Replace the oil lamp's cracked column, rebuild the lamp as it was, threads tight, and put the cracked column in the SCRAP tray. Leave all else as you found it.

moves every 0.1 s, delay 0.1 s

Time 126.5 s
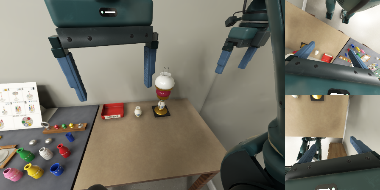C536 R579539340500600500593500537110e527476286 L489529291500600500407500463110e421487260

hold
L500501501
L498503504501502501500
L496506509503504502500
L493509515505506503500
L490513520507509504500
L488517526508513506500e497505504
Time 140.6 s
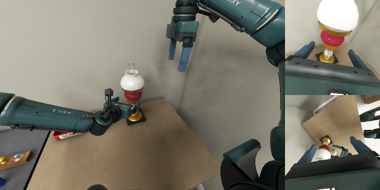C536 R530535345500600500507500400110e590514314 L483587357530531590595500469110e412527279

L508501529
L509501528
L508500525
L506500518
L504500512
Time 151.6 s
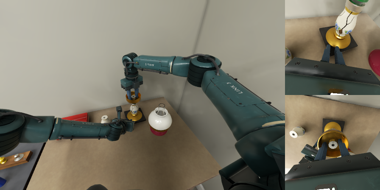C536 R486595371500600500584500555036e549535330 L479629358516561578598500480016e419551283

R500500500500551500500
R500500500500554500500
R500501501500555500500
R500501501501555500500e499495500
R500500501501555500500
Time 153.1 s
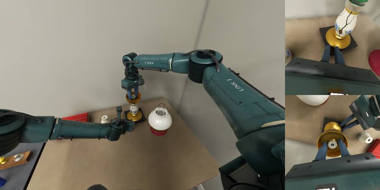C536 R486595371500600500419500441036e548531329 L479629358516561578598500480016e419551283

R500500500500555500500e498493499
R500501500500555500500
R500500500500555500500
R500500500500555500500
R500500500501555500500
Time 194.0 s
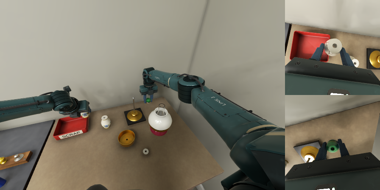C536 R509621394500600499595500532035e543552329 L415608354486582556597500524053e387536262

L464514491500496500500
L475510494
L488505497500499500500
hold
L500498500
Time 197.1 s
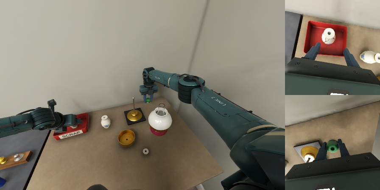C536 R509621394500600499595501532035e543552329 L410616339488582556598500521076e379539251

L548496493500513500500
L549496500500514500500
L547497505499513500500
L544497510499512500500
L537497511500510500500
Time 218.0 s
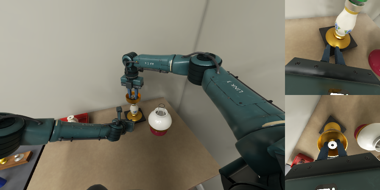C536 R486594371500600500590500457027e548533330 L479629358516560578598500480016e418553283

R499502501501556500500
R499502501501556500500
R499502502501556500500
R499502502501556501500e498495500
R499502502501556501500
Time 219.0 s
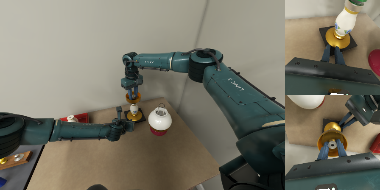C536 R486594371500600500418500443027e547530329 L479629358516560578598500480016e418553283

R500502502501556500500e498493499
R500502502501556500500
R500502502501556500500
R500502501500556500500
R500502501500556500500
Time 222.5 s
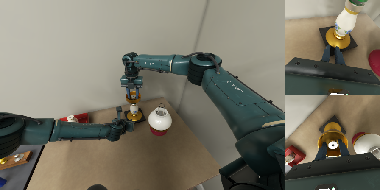C536 R486594371500600500600500502037e548533330 L479629358516560578598500480016e418553283

R500500501500452500500
R500501500500471500500
R500501500500490500500
hold
hold
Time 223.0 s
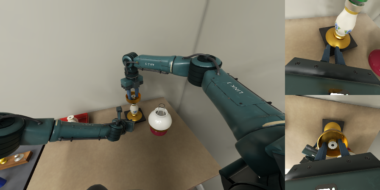C536 R486594371500600501578500563037e549535330 L479629358516560578598500480016e418553283

R500500501500500500479
hold
R500500500
hold
R500501500500504500500
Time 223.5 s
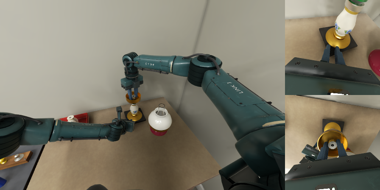C536 R486594371500600501577500563027e549535330 L479629358516560578598500480016e418553283

R500501500500521500500
R500501500500540500500
R500501500500550500500
R499501500500554500500
R499501500500555500500
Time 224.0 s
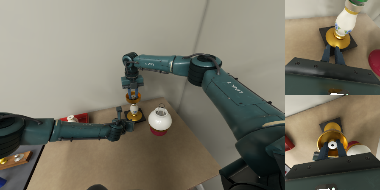C536 R486594371500600501598500517027e549534330 L479629358516560578598500480016e418553283

R499501500500555500500
R499501500500555500500e499495499
R499501500500555500500
R499501501500555500500
R499500501501556500500
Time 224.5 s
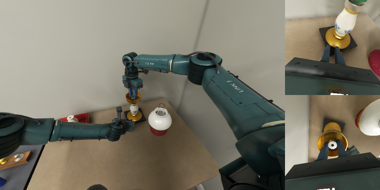C536 R486595371500600500557500418027e548533330 L479629358516560578598500480016e418553283

R499500501501556500500
R499500501501555500500
R499500501501555501500
R499500502501555501500e500494499
R499500502501555500500
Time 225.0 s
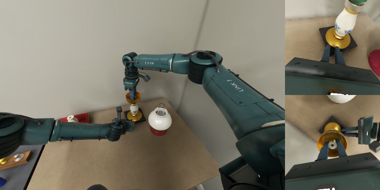C536 R486595371500600500467500406027e548532330 L479629358516560578598500480016e418553283

R499500502501556500500
R499500502501556500500
R499500502501555500500
R500500502501555500500
R500500502501555500500
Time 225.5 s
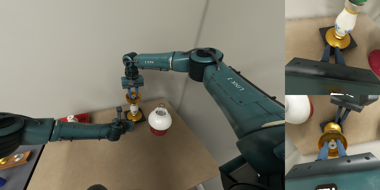C536 R486595371500600499402500481027e548530329 L479629358516560578598500480016e418553283

R500500502501555499500e497492498
R500500502501556499500
R500500502501556500500
R500500502501555500500
R501500501501553500500
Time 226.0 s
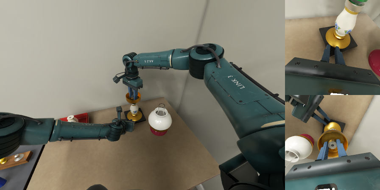C536 R486595371500600500443500582027e546526329 L479629358516560578598500480016e418553283

R501500501500547500510
R501500501500529500500
hold
R500501500500502500500
R499501500500497500500
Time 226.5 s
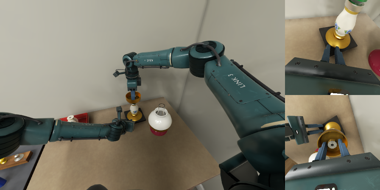C536 R486594371500600500495500600037e546525328 L479629358516560578598500480016e418553283

R500501500500479500500
R500501501500459500500
R500501501500449499500
R500500501500446499500
R500500501499446500500
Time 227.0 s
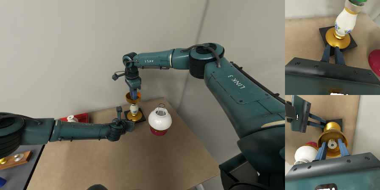C536 R486595371500600501446500584037e547527329 L479629358516560578598500480016e418553283

R500501501499445500500
R500501500500445500500e501500500
R500500500500445500500
R500500501500445500500
R500501501500445500500
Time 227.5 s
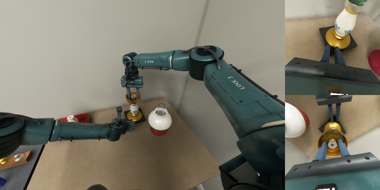C536 R486594371500600500400500497037e547528329 L479629358516560578598500480016e418553283

R499501501500445500500
R499501500500444499500
R500501500500444499500
R500500500499445500500
R500500501499445500500
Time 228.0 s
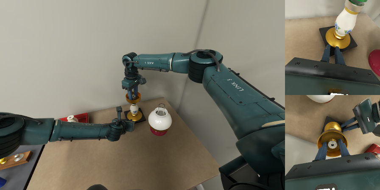C536 R486595371500600501453501412037e548531330 L479629358516560578598500480016e418553283

R500501501500445500500
R499501500500445500500
R500500500499445500500e499499500
R500500500499445500500
R500500500500445500500
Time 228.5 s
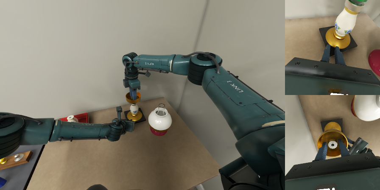C536 R486595371500600500552500415037e548533330 L479629358516560578598500480016e418553283

R500501500500445499500
R500501501500445500500
R500501500499444500500
R500501500500445500500
R500500500500447500500
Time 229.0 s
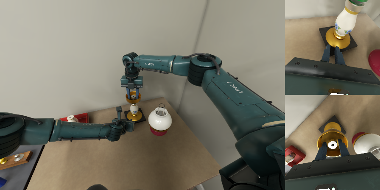C536 R486595371500600500600500502037e549534330 L479629358516560578598500480016e418553283

R500500501500453500500
R500500501500471499500
hold
hold
R500501500500500500500
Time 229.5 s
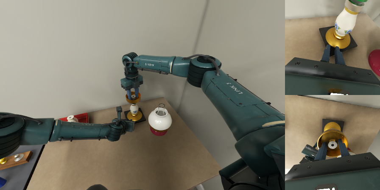C536 R486595371500600501578499563037e549535330 L479629358516560578598500480016e418553283

hold
R500501501500500500479
hold
hold
hold
R500500500500504500500
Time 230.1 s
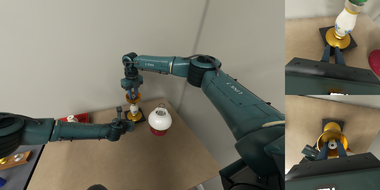C536 R486595371500600501578499563027e549535330 L479629358516560578598500480016e418553283

R500500500500521500500
R499500500500540501500
R499500500500550501500e499496500
R499500500500553501500
R499500500500555500500
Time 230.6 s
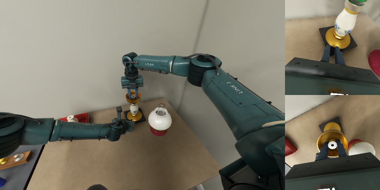C536 R486595371500600501600500507027e548535330 L479629358516560578598500480016e418553283

R499500500500556500500
R499500500501555501500
R499500501501555501500
R499500501500555501500e498495500
R499500501500555501500
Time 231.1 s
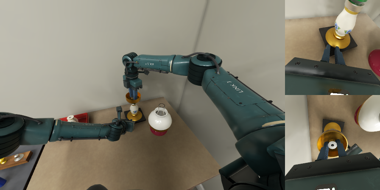C536 R486595371500600500556500417027e548534330 L479629358516560578598500480016e418553283

R499500501501555500500
R499500501501556500500
R499500501501556501500
R499500502501555501500
R499500502501555500500
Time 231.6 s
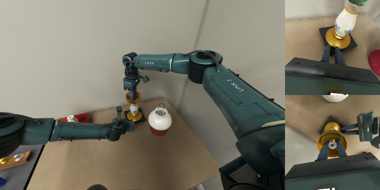C536 R486595371500600500457500410027e548532330 L479629358516560578598500480016e418553283

R499500502501555500500e498493499
R500500502501555500500
R500500502501555500500
R500500502501556500500
R500500502501556499500
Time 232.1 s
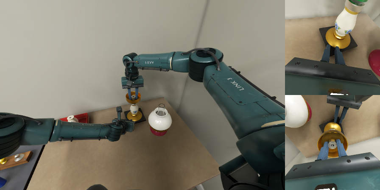C536 R486595371500600499400500502027e548529329 L479629358516560578598500480016e418553283

R500500501501555499500
R500500501501555500500
R500500501501555500500
R500500501500555500500e497492498
R500500501500553500500
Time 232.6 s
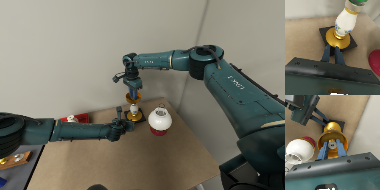C536 R486595371500600500442500582027e547528329 L479629358516560578598500480016e418553283

R500500501500548500510
R500500501500529500500
R500501500500510500500
R500501500
R500500500500497500500
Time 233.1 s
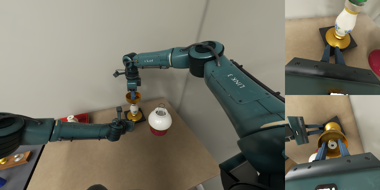C536 R486595371500600500495500600036e546525328 L480629358516560578598500480016e418553283

R500500501500479499500
R500501501500460499500
R500501500500449500500
R501501500499446500500
R501500501499445500500
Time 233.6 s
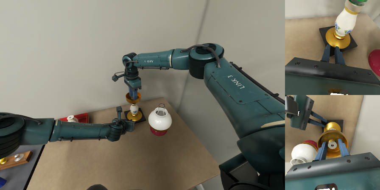C536 R486595371500600501438500579037e547527329 L479629358516560578598500480016e418553283

R500500501500445500500
R500501501500445500500
R500501501500445500500
R499501501500445500500
R499501500500445500500
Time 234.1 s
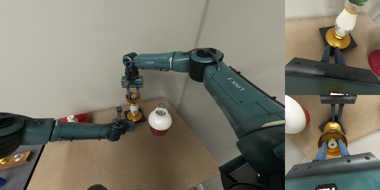C536 R486595372500600500401500487037e548530329 L479629358516560578598500480016e418553283

R499500500500444500500e500500500
R500500501500445499500
R500500501500445499500
R500501500499445500500
R500501500499445500500
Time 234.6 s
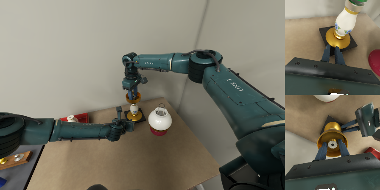C536 R486595371500600500471500404037e548532330 L480629358516560578598500480016e418553283

R500501501500445500500
R499500500500444500500
R500500500500444500500
R500501500499445500500
R500501500499445499500
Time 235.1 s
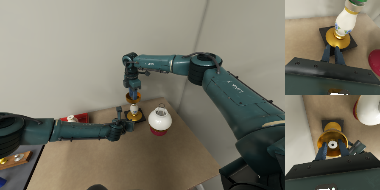C536 R486595371500600500569500427037e549534330 L479629358516560578598500480016e418553283

R500501500500445499500e499499500
R500500501500445500500
R500500501499445500500
R500501500499445500500
R500501500500447500500
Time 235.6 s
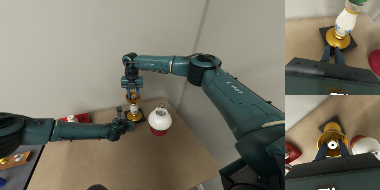C536 R486595371500600500597500523037e548535330 L479629358516560578598500480016e418553283

R500500500500453500500
R500500500500471500500
hold
hold
hold
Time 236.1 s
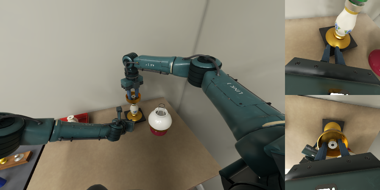C536 R486595371500600501578500563036e549536330 L479629358516560578598500480016e418553283

hold
R500501501500500500479
hold
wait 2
R500500500500503500500
R500500500500521500500
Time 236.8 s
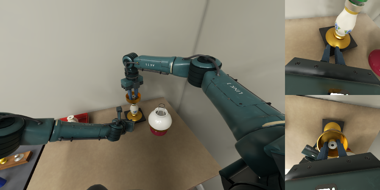C536 R486595371500600501578500563027e549536330 L479629358516560578598500480016e418553283

R500500500500540500500
R499500500500550500500
R499500500500554500500e499496499
R499500500500555500500
R499500501500555500500
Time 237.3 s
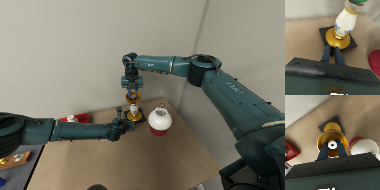C536 R486595371500600500600500497027e549535330 L479629358516560578598500480016e418553283

R499500501500555500500
R499500501501555500500
R499500501501555500500e499494499
R499500501501555501500
R499500501501556501500
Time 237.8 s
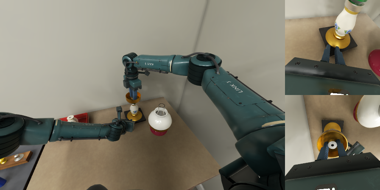C536 R486595371501600500538500408027e548532330 L479629358516560578598500480016e418553283

R499500501501556500500
R499500502501555500500
R499500502501555500500
R500500502501555500500
R500500502501555500500e499493499
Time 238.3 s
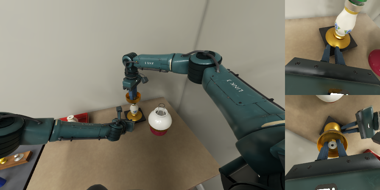C536 R486595371500600499448500415027e548532330 L479629358516560578598500480016e418553283

R500500502501556500500
R500500502502556500500
R500500502502555500500
R500500501501555500500
R500500501500555500500
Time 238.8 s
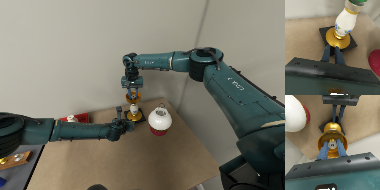C536 R486595371500600500400500502027e548529329 L479629358516560578598500480016e418553283

R500500501500555500500
R500500501501556500500
R500500501501555500500
R500500501500553500500e497492498
R500500501500548500510
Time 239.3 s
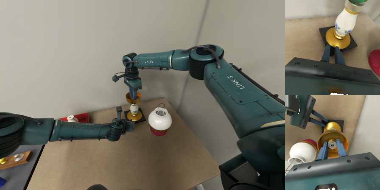C536 R486595371500600500451500587027e547527329 L479629358516560578598500480016e418553283

R500500501500529500500
R500500501500510500500
hold
R500501500500496500500
R500501500500479500500
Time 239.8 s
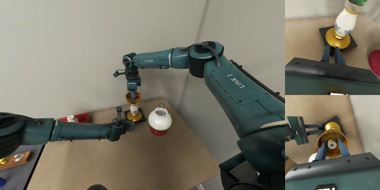C536 R486595371500600500495500600037e546525328 L479629358516560578598500480016e418553283

R500501500500460500500
R501501501500450500500
R500500501500446500500
R500500501500445499500
R500501500500445499500
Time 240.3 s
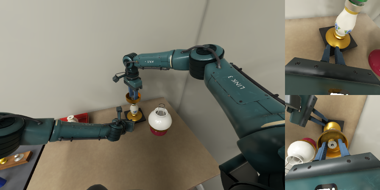C536 R486595371500600501423499564037e547528329 L479629358516560578598500480016e418553283

R500501500499445500500
R500501501499445500500
R500500501500445500500
R499501500500445500500
R499501501500444500500e499500500
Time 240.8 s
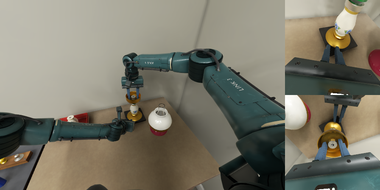C536 R486595371500600500403500477037e548531329 L479629358516560578598500480016e418553283

R500500501500444500500
R500499500500445500500
R500501500500445500500
R500501501500445500500
R500501501499445499500
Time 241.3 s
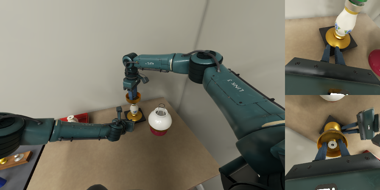C536 R486595371500600501472501404037e548532330 L479629358516560578598500480016e418553283

R499501500499445499500
R499501500500445500500
R500500500500444500500
R501500500500445500500
R500501500499445500500
